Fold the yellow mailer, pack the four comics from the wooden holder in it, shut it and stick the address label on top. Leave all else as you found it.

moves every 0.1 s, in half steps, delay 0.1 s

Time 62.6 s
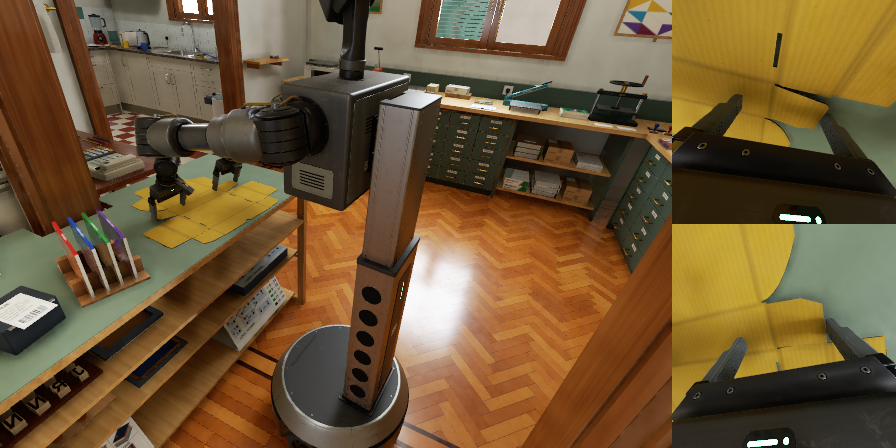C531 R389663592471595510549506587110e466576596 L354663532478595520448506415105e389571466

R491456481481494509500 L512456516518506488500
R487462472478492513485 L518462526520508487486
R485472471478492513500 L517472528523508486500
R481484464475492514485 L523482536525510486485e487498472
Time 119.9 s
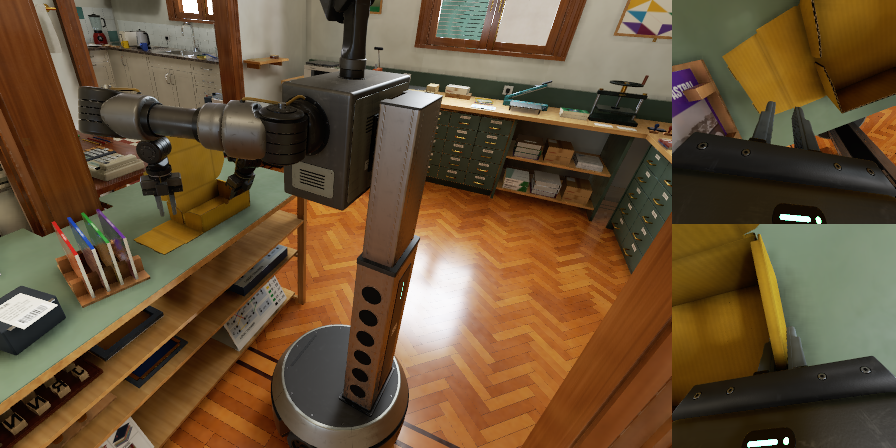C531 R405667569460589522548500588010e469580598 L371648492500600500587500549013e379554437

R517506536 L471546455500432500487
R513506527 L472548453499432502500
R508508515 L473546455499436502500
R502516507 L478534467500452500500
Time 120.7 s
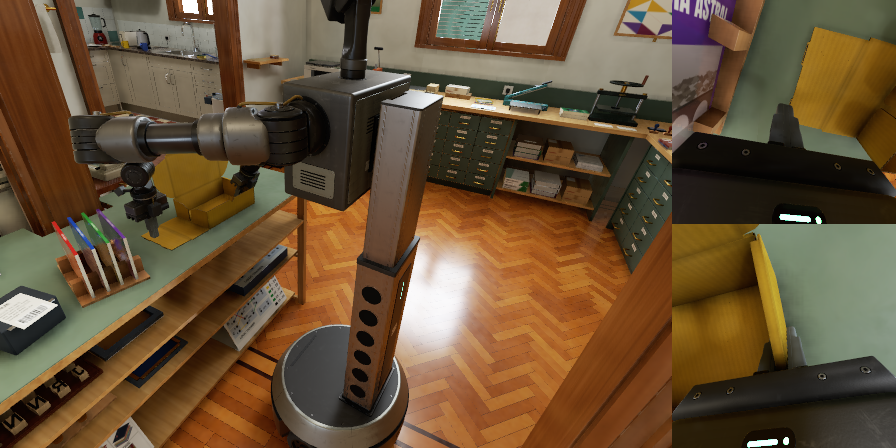C531 R407667574460589522548500587010e472580601 L364658481500600500548500588000e379563429

hold
hold
hold
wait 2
L495504503
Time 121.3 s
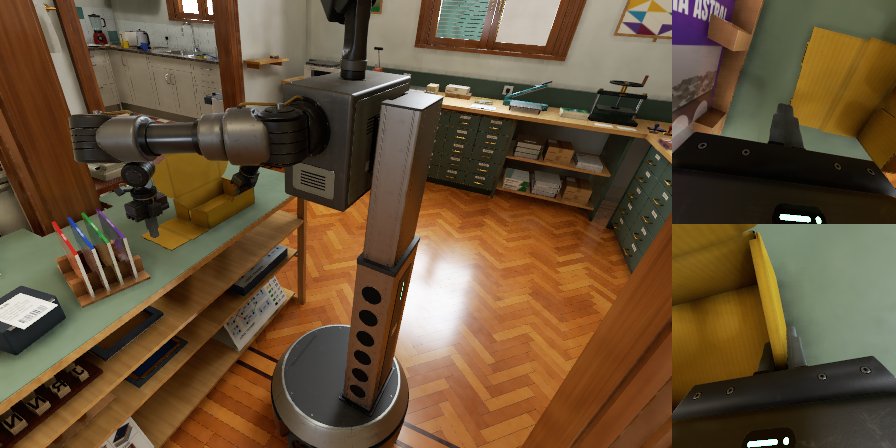C531 R407667574461589522548500587010e472580601 L364658481500600500548500588000e379563429

L495506505
L494506507
L495504505
hold
hold
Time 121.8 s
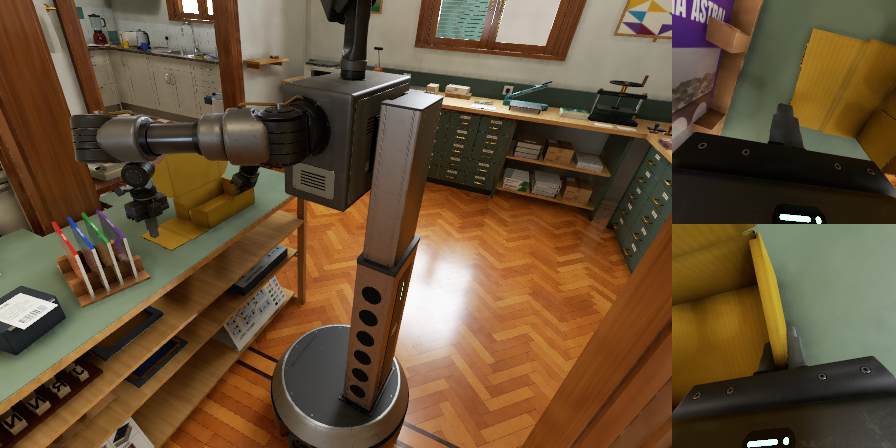C531 R407667574461589522548500587010e472580601 L364658481500600500548500588000e379563429

hold
L483534508
L473562513
L473572513
L484552512
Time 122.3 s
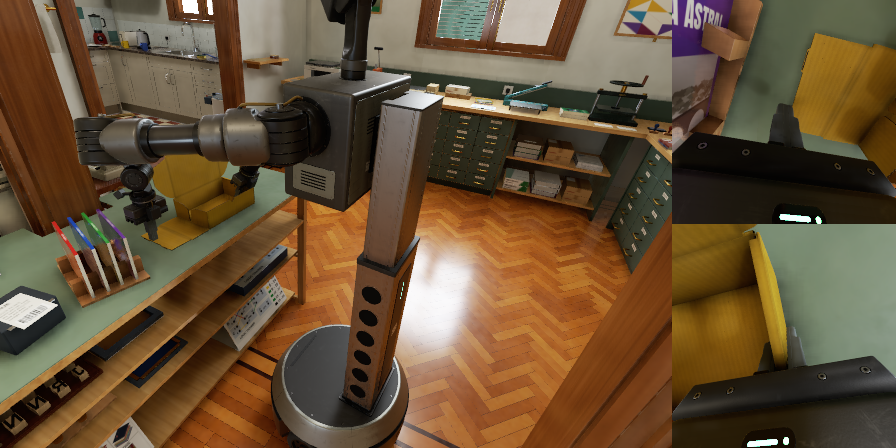C531 R407668574461589522548499587010e472580601 L361665482500600500548500588000e380568434

L495528511
L501512513
L503506513
L503504513
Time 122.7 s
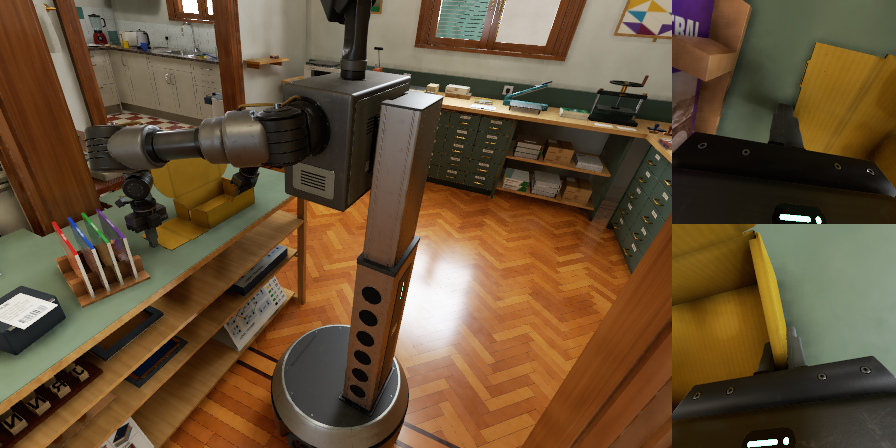C531 R407668574461589522548500587010e472580601 L361670484500600500548500588000e381571436

L502500509
L500496508
R498528501 L500492508502502499500
L500486508
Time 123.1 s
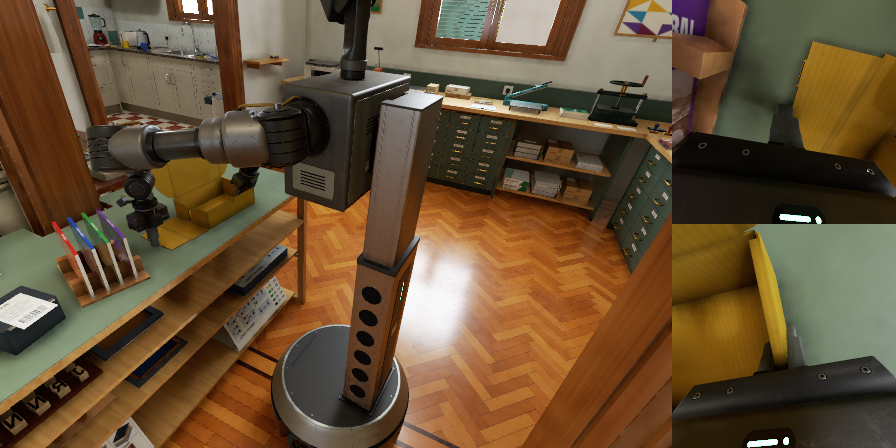C531 R407668574461589522548499588010e472580601 L361669484500600499548501588000e381570436

L500478508505500497500e494478490
L501470511508500494500
L503468513518500488500
L504470516527500485500
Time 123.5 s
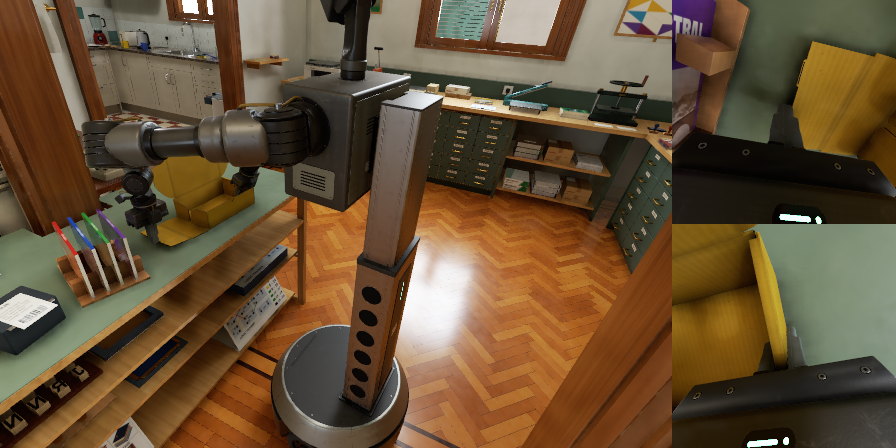C531 R407668574461589522548499588010e472580601 L361664485501600502548497588000e380567432

L507478521534500480500
L510486525539502478500
L512494530539502478500
L514500533539500478500
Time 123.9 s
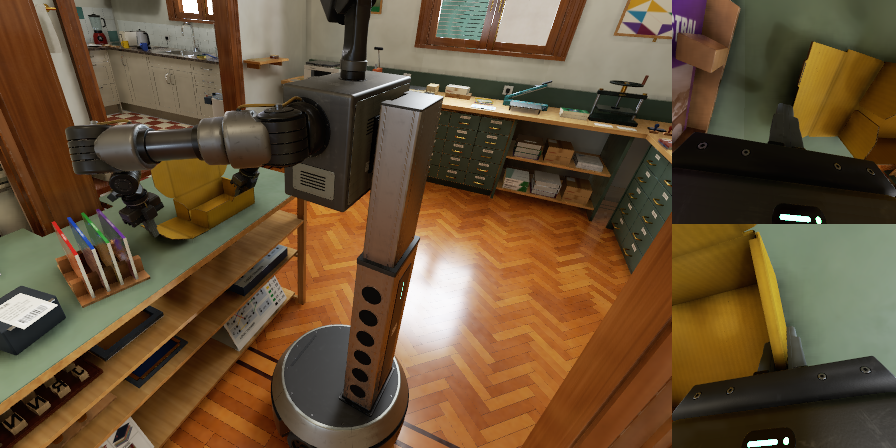C531 R407668574461589522548499588010e472580601 L362660487513596523546473584000e380568421

L515500535533500480500
L513502535525500484500
L508500525515500492500
hold
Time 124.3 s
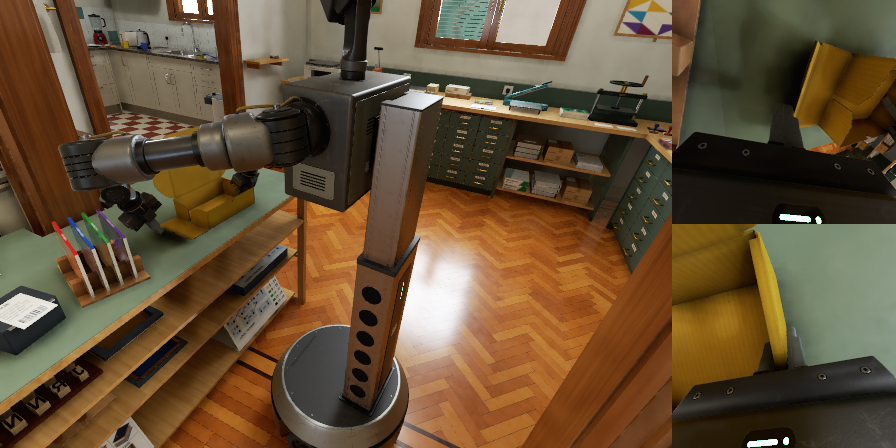C531 R407668574461589522548499588010e472580601 L365659492523588541543453577000e381573416

hold
hold
L505482518505500497500
L514462531510500494512
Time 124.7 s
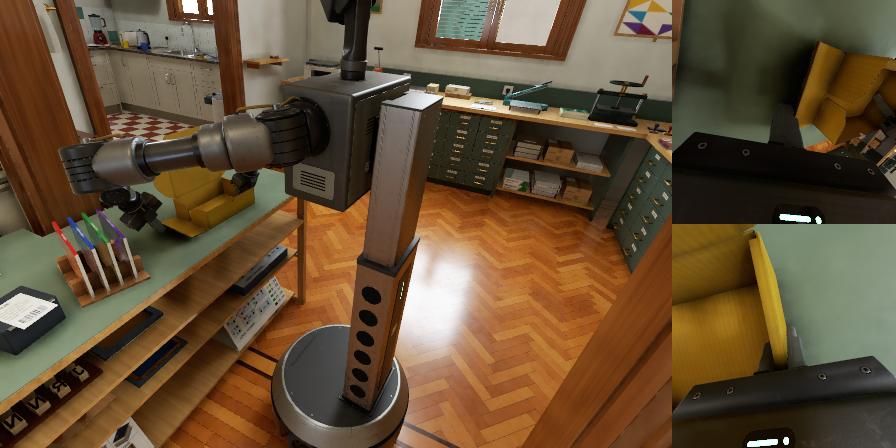C531 R407668574461589522548499588010e472580601 L365659492523587543542452577000e381573416

L520450541510502494500
L521456543507502496533
L522464548502500499500e493480519
L523474552498500499529
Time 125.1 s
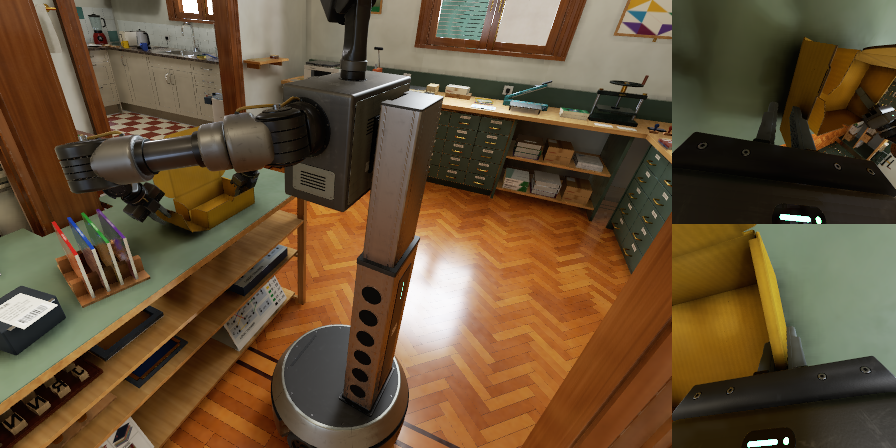C531 R407668574461589522548499588010e472580601 L369650499526584547541446573032e380570416

L526488555491500502500
L526502557488500505529
L524518554485500508500
L522528548485500508500
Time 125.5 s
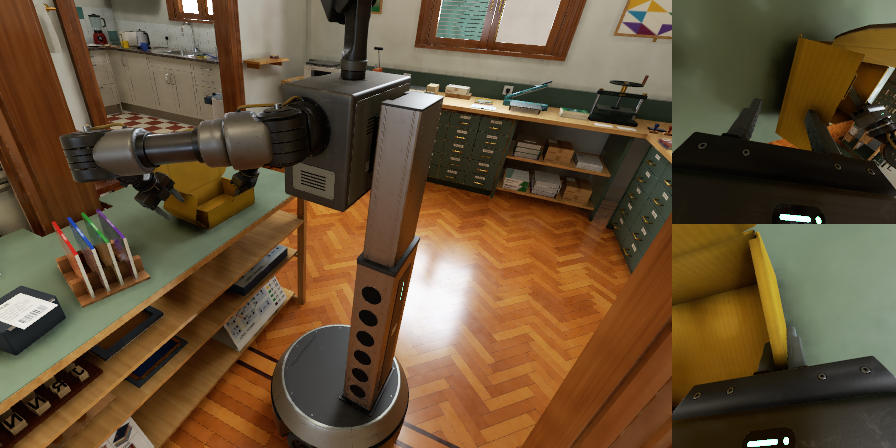C531 R407668574461589522548499588010e472580601 L374647508524587544542450576075e380568425

L514524531
L504516516
hold
L496506501498502499500
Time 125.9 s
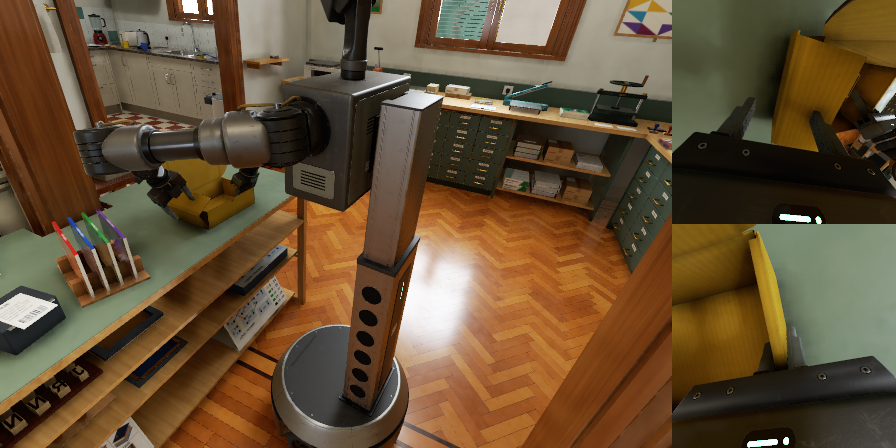C531 R407668574461589522548499588010e472580601 L377650513521590539543456579076e380569430

hold
hold
L500506506498500499505
L507510521
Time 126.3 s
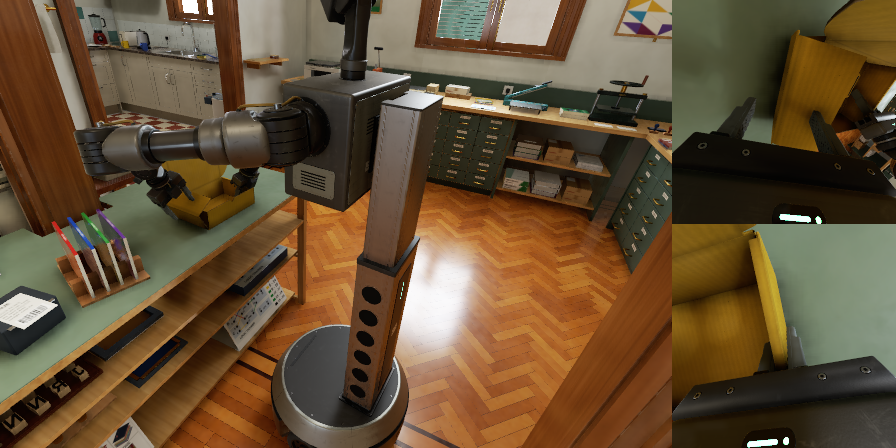C531 R407668574461589522548499588010e472580601 L377650513521590539543456578076e380569430

L517516536500500500496
L522516548505500497500
L520516547507500496481
L517514542503500505500
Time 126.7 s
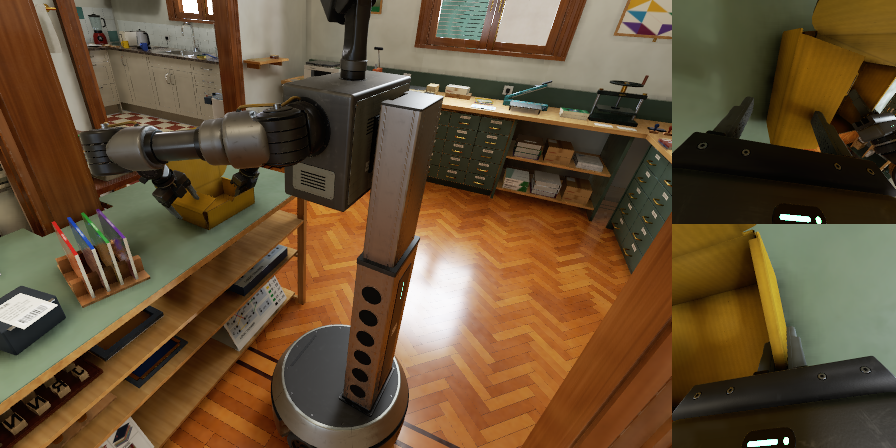C531 R407668574461589522548500588010e472580601 L380652519522589541543454578073e381572435

L513516537496500515494
L505516528489500524500
L497520518485498525500e505484543
L493522509482498526500
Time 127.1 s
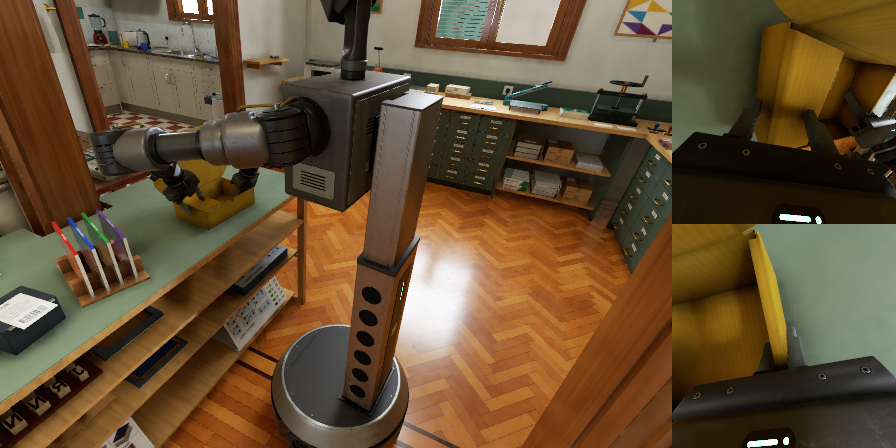C531 R407668574461589522548499588010e472580601 L383654525513591538547460579060e382572441

L492524506484496529493
L493530504487496534500
L490538506490494537490
L487542501489494539488
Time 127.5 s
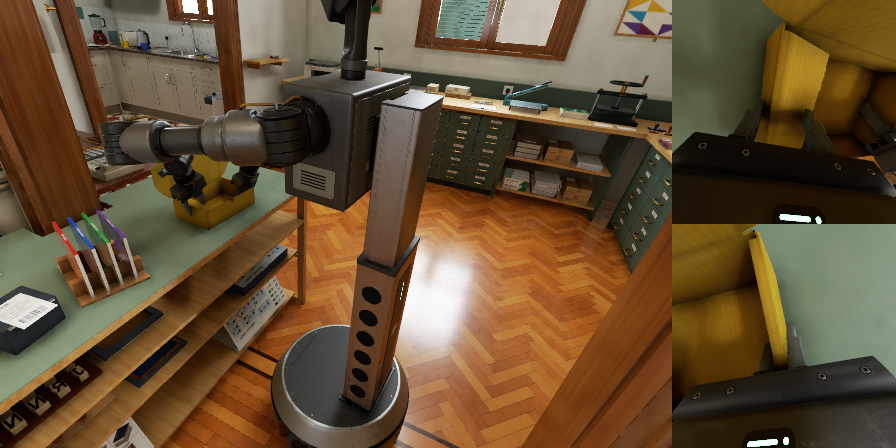C531 R407668574461589522548499588010e472580601 L382658525493595529551478583048e383571448

L487542503491492539490
L484540498494492538490
L484532498499492535474
L483522493501496525500
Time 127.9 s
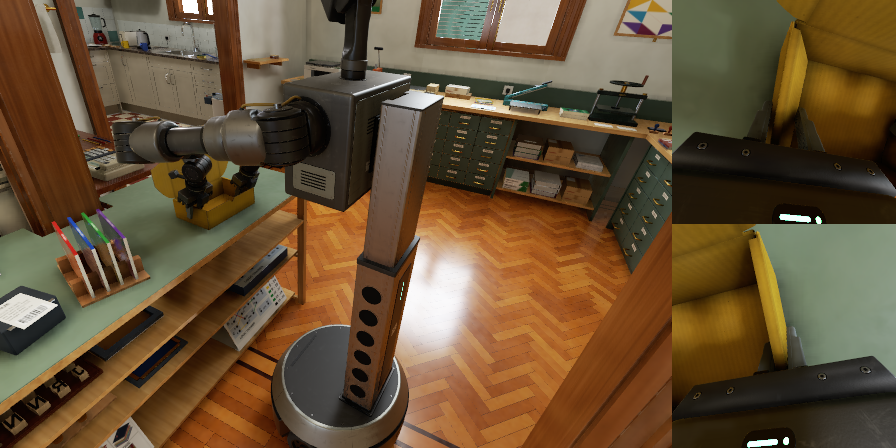C531 R407668574461589522548499588010e472580601 L379663523468592523550496587028e385574455

L484518491501498513500
L486520492498498506500
hold
L490522499
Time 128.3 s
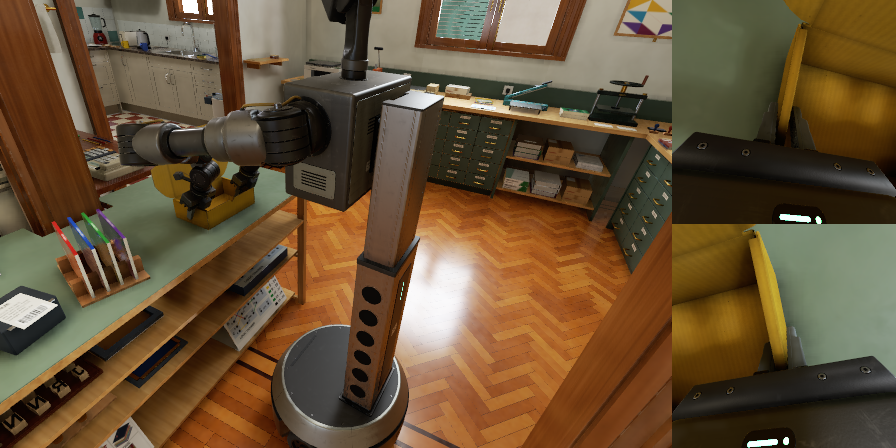C531 R407668574461589522548499587010e472580601 L378663522459588524548499588012e385575454

L493524502
L493530502e504508507
L495536503
L495542503
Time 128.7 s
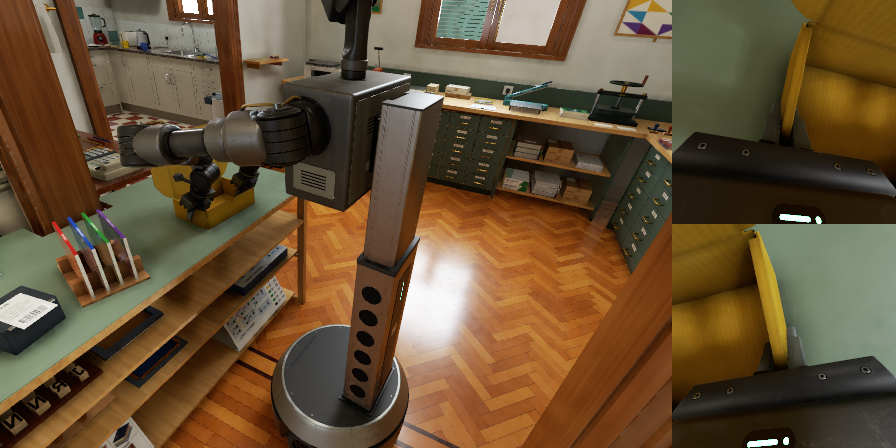C531 R407668574461589522548499587010e472580601 L378666521458588523548500588010e386576455

L497538503
L498540501
L498542501
L496542501
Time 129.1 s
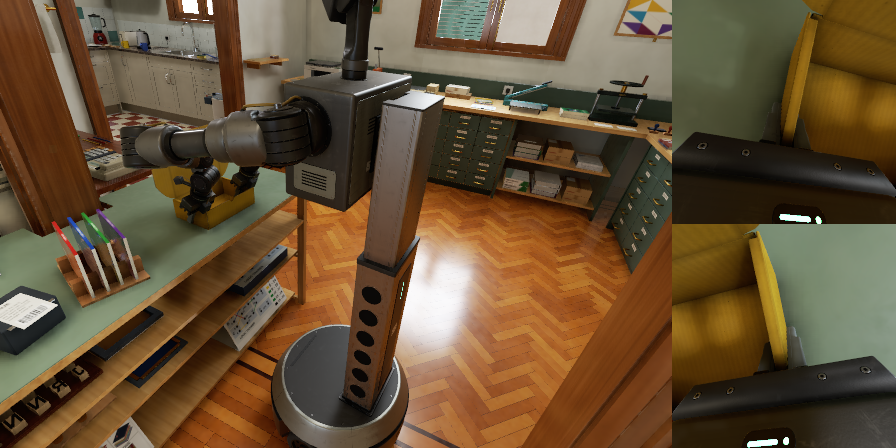C531 R407668574461589522548500587010e472580601 L378667521459589522548500588010e386577455

hold
hold
R493512502 L495518503
R491498502501500504514 L493498502503502503514
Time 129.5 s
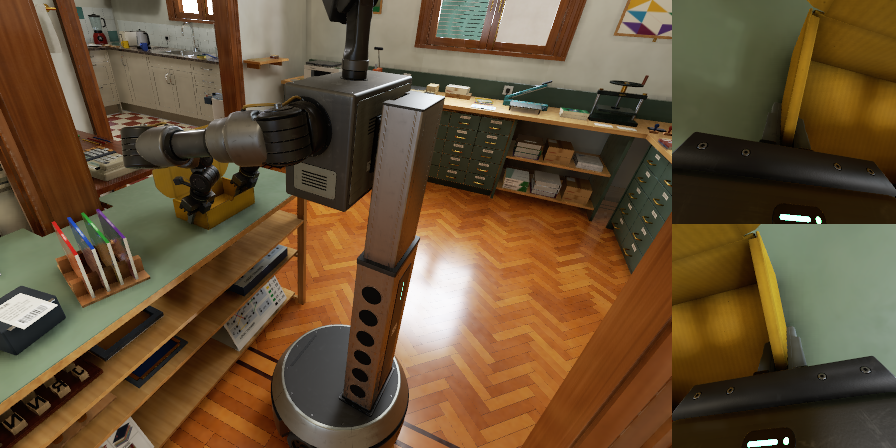C531 R407668574461589522548500587010e472580601 L378668521460589521548500588010e386577455

R491490502 L493490504
R491484502502500507500 L495482505
R498476499 L499472502503500505500
R500468500 L500466500e496476501
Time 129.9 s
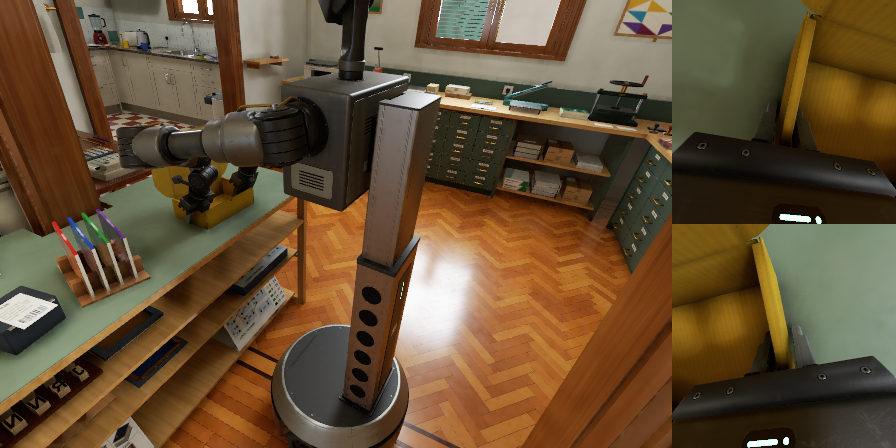C531 R406666574460589522548500587024e472579602 L377666522460589522549500587024e385575454

R500474500 L500474500e497478503
hold
hold
hold
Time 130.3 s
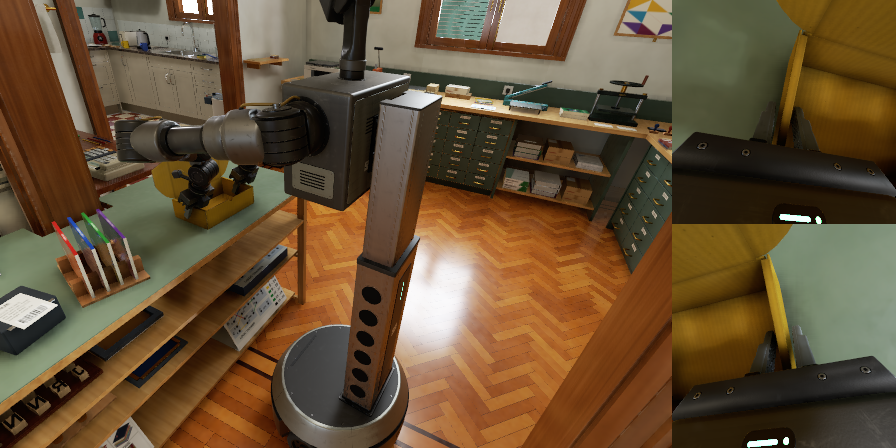C531 R406662574459588523548500588024e472577602 L377662522459588523548500587024e385572455

hold
hold
hold
R504500499 L502500499
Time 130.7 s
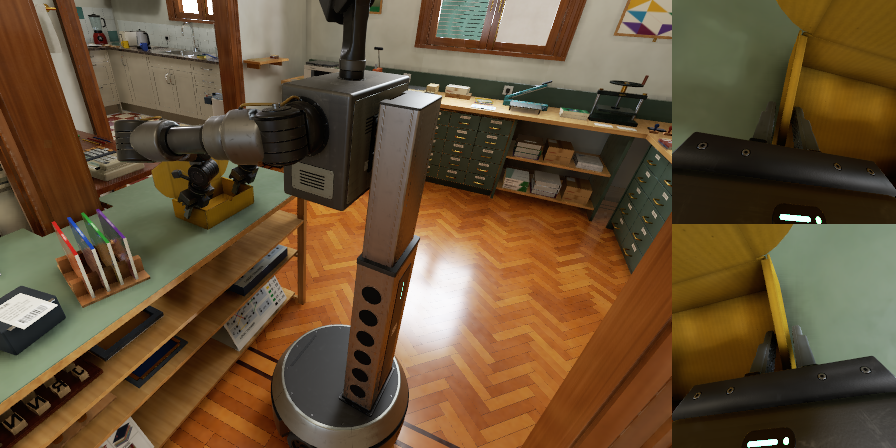C531 R406662574459588523548500588024e472577602 L377662522459588523548500587024e385572455

R507500498 L505500497
hold
hold
hold
